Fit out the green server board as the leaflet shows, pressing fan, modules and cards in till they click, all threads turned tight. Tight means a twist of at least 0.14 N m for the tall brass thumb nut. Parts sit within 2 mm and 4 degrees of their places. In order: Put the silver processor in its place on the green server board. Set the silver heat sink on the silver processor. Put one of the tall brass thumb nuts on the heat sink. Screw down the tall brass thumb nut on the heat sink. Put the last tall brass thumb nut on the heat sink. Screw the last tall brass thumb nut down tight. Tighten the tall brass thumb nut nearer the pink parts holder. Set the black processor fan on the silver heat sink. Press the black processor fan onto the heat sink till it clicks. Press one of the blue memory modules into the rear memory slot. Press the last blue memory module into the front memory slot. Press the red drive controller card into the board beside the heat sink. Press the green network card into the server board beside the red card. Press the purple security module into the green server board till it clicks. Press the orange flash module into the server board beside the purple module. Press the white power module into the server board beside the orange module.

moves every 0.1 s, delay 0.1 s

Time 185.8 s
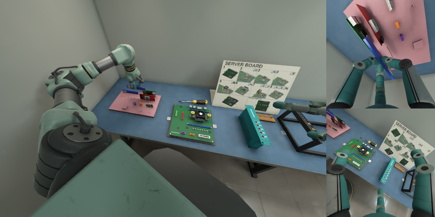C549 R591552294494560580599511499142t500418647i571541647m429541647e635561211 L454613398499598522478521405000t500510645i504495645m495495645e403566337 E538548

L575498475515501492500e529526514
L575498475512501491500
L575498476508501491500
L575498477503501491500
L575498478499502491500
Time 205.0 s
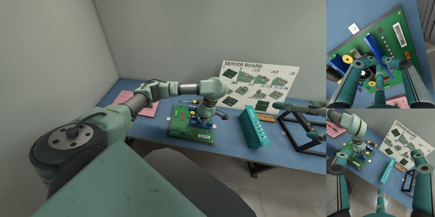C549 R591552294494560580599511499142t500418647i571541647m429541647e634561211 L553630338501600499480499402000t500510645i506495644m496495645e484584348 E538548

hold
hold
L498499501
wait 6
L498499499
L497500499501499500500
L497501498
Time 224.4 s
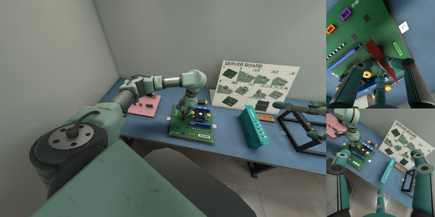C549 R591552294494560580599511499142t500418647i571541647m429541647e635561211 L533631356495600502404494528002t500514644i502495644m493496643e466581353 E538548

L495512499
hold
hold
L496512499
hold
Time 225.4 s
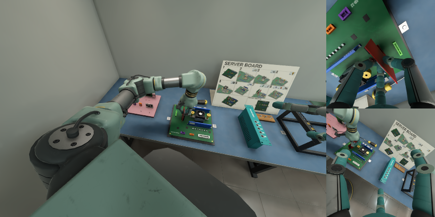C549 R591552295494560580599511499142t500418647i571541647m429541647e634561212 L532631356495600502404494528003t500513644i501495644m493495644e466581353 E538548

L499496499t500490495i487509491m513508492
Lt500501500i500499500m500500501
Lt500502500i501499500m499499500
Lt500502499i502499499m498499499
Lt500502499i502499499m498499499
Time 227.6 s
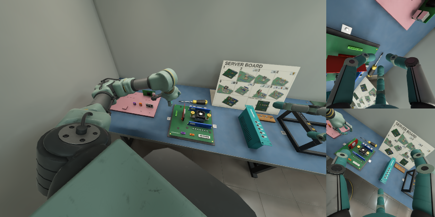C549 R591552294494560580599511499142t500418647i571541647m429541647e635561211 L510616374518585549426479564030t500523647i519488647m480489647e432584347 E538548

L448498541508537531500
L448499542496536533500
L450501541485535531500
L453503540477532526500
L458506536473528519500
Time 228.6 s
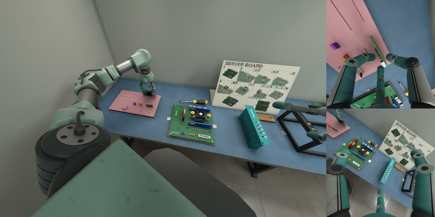C549 R591552294494560580599511499142t500418647i571541647m429541647e635561211 L474622403502599515519485597030t500523647i519488647m480488647e421573346 E538548

hold
hold
L500499499
hold
hold
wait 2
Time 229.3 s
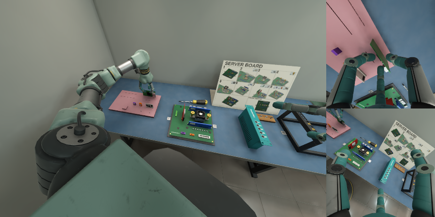C549 R591552294494560580599511499142t500418647i571541647m429541647e635561211 L472625404502599511522489597030t500523647i519488647m480488647e423574347 E538548

hold
hold
hold
L500498498
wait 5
L500505498498500501500
L500511498497500501500
L500516498497500501500
L500516499
L500513499
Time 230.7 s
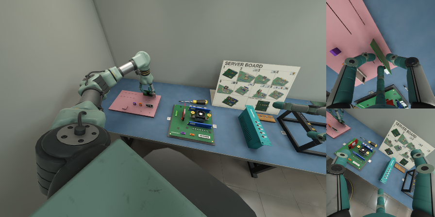C549 R591552294494560580599511499142t500418647i571541647m429541647e635561211 L472628404501600508522492597030t500523647i519488647m480488647e424576347 E538548

L500510498
hold
hold
hold
hold
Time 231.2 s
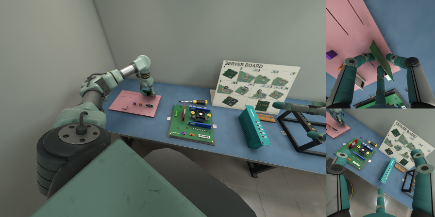C549 R591552294494560580599511499142t500418647i571541647m429541647e635561211 L472632403501600507522493597030t500523647i519488647m480488647e424578347 E538548

Lt500495500i495503500m505503500
hold
Lt500495500m505503500
Lt500495500i495503500m505503500
Lt500495500i495503500m505503500
Lt500495500i495503500m505503500
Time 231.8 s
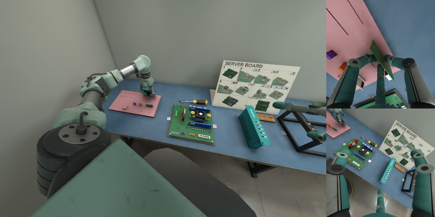C549 R591552294494560580599511499142t500418647i571541647m429541647e635561211 L472632403501600507522493597016t500516647i514492647m486492647e424578347 E538548

Lt500499500i499501500
Lt500485492i481512487m519512487
L500499499t500470479i465521467m535521467
Lt500461467i459525451m540525451
Lt500462469i463523455m536523455
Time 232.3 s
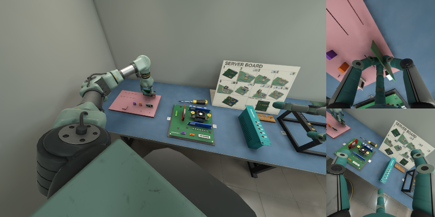C549 R591552294494560580599511499142t500418647i571541647m429541647e635561211 L472632403501600507522493597002t500513646i505495643m495495644e424578347 E538548

Lm536523456
hold
hold
L500490498
L501482497501499500500
L509474490505494499500
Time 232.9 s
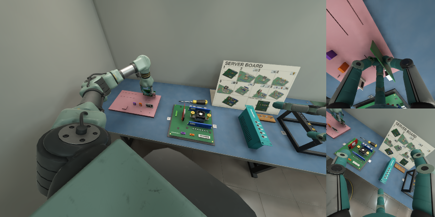C549 R591552294494560580599511499142t500418647i571541647m429541647e635561211 L472631403501600508522492597002t500512645i504495643m495495643e424577346 E538548

L519471481510487497500
L531475469517476494500
L540482461521467490500e491503495
L545489456519460485500
L547493456515457481500
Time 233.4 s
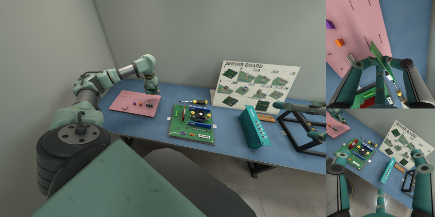C549 R591552294494560580599511499142t500418647i571541647m429541647e635561211 L483622394503596528493472596002t500512645i504495643m495495643e419574345 E538548

L547496458507454479500
L546497459500453480500
L545498461491453483500
L545498462485453487500
L544500463480456493500
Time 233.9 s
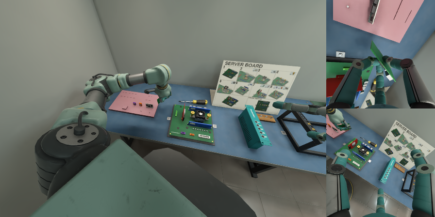C549 R591552294494560580599511499142t500418647i571541647m429541647e635561211 L502621378506593535430478568002t500512645i504495643m495495643e428578348 E538548

L543501465478459499500
L539503468480466503500
L535504471483473506500
L526508477487481506500
L518509483491487505500
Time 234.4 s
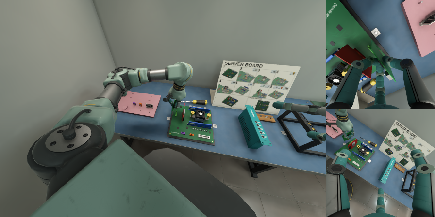C549 R591552294494560580599511499142t500418647i571541647m429541647e634560211 L518623364494599509405491529002t500512645i504495643m495495643e450573355 E538548

L509508490
hold
hold
hold
hold
hold
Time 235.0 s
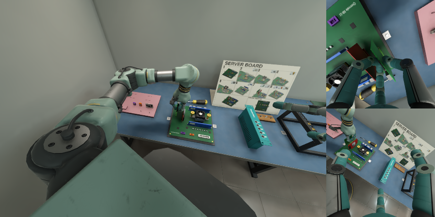C549 R591552294494560580599511499142t500418647i571541647m429541647e634560211 L522626360490599502403490521002t500512645i504495643m495495643e458572355 E538548

hold
hold
L499499500
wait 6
L500499499501500500500
L500499498503501499500
L500499497504501499500
L500500497504501499500
L500502498
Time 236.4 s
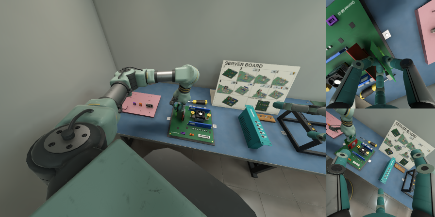C549 R591552294494560580599511499142t500418647i571541647m429541647e634560211 L522626360491599504403490521002t500512645i504495643m495495643e457573355 E538548

L499504499
L499505499
L499505499e502508498
L499505499e502508498
L499505499e503508498
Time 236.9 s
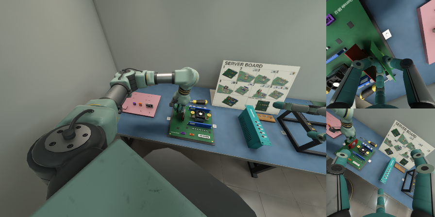C549 R591552294494560580599511499142t500418647i571541647m429541647e634560211 L522628360491599507403490522002t500512645i504494643m495495643e457574355 E538548

L499506499e502508498
L499507499
L499507500
hold
hold
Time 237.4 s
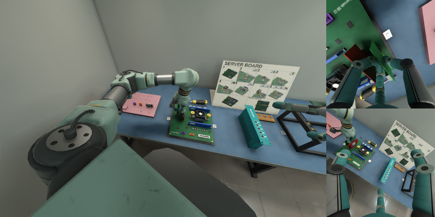C549 R591552294494560580599511499142t500418647i571541647m429541647e635561211 L522629361491599507403490521002t500512645i504494643m495494643e457576355 E538548

hold
L498509499
L497511499
L497513499
L496515499i464524457
L495517499
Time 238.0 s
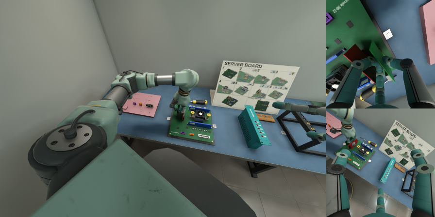C549 R591552295494560580599511499142t500418647i571541647m429541647e635561212 L522630361491599507403490521002t500512645i504494643m495494643e458576355 E538548

L495518499
hold
hold
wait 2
L496510499
L496505499
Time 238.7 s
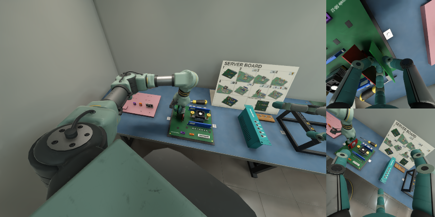C549 R591552295494560580599511499142t500418647i571541647m429541647e635561212 L522631361492599508403490522002t500512645i504494643m495494643e457577355 E538548

L497500499
L498496499t500471480i470520470m530520470
L499495499t500489495i488508492m512508492
Lt500501500i500500501m499500500
Lt500502500i501499500m499499500
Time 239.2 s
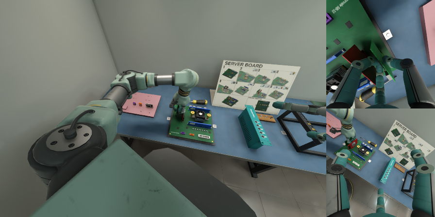C549 R591552294494560580599511499142t500418647i571541647m429541647e634561211 L522630360491599506403490522004t500513646i505494644m494494644e457576354 E538548

Lt500502499i502499499m498499499
Lt500501499
hold
Lt500500499
hold
L499495499
L499488499
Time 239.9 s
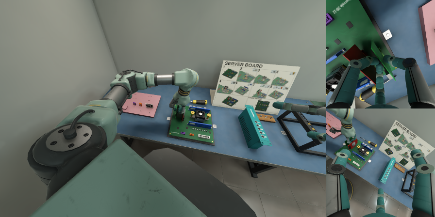C549 R591552294494560580599511499142t500418647i571541647m429541647e634561211 L522629360491599507403490522010t500516645i507492643m492492643e457576354 E538548

L499480499
L499475499
L493471501504497497500t500501500i501500500m499500500
L482469504509491493500t500501501i505498502m495498502
L467471507516484488500t500502502i507498503m493498503e454491497
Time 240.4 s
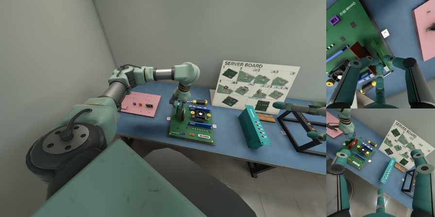C549 R591552294494560580599511499142t500418647i571541647m429541647e634561211 L521621360492599509402491520010t500517645i508492643m491492643e456570355 E538548

L454477510523476483500t500502502i508498503m493498503
L446485512525469479500t500502501
L443490513525464477500m497499501
L443494514519460477500t500501500i502500500
L444496515513457478500t500501500
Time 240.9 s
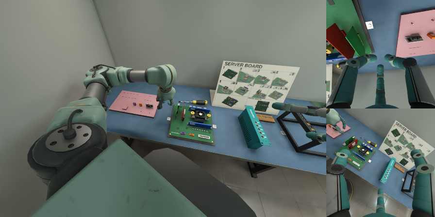C549 R591553294494560580599511499142t500418647i571541647m429541647e635561211 L502614366508591540403517481022t500519647i516490646m484490647e431568352 E538548

L444497516507455478500i501500500m499500500
L444498516503454478500
L444499516499454479500
L444500516496454480500
L444502517491454482500
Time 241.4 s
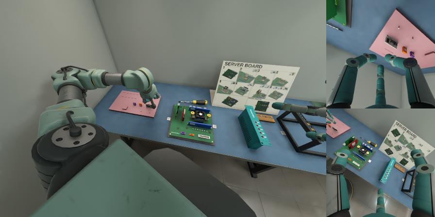C549 R591553294494560580599511499142t500418647i571541647m429541647e635561211 L479614374505586551443545431024t500520647i517490646m483490647e407564341 E538548

L445504518484455484500
L447508518478458487500
L450512517474462489500
L456517515473468491500
L464523512474474493500
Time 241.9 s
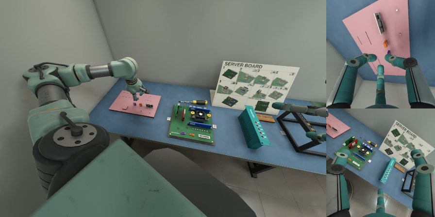C549 R591553294494560580599511499142t500418647i571541647m429541647e635561211 L456618381498596527504527404024t500520647i517490646m483490647e396557332 E538548

L474526509478480495500
L484526505484486497500
L491520502490491499500
L497512500
L499504499
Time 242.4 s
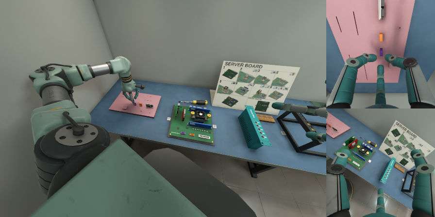C549 R591553294494560580599511499142t500418647i571541647m429541647e635561211 L447628383500600500529500404024t500520647i517490646m483490647e398559333 E538548

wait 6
L501498498
hold
hold
hold
hold
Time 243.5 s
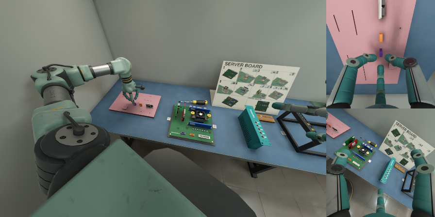C549 R591553294494560580599511499142t500418647i571541647m429541647e635561211 L447629383500600500529500404024t500520647i517490646m483490647e398560334 E538548

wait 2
L500505498500499500500
L500512498
L500517497
L500517498500499500500
L500513498
L500510499
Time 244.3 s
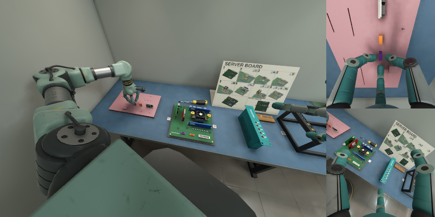C549 R591553294494560580599511499142t500418647i571541647m429541647e635561211 L447634383500600500530500405024t500520647i517490646m483490647e399561334 E538548

hold
hold
hold
hold
Lt500495500i497502500m504503500
hold
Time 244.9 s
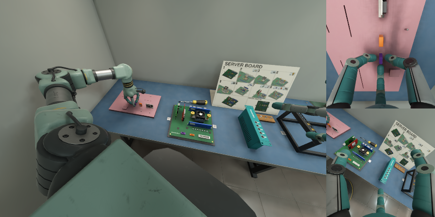C549 R591553294494560580599511499142t500418647i571541647m429541647e635561211 L447637383500600500531500405024t500520647i517490646m483490647e399562334 E538548

Lt500495500i497502500m504503500
Lt500495500i496502500m505503500
Lt500495500m505502500
Lt500495500i496502500m505502500
Lt500495500i496502500m505503500
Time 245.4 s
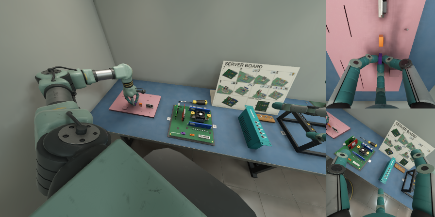C549 R591553294494560580599511499142t500418647i571541647m429541647e635561211 L447637383500600500531500405009t500512647i512493646m489494647e399562334 E538548

Lt500501500i501500500m505503500
Lt500494497i493505496m507504496
Lt500481489i478514484m522513483
Lt500475484i471517477m527516476
L500499498m525514478
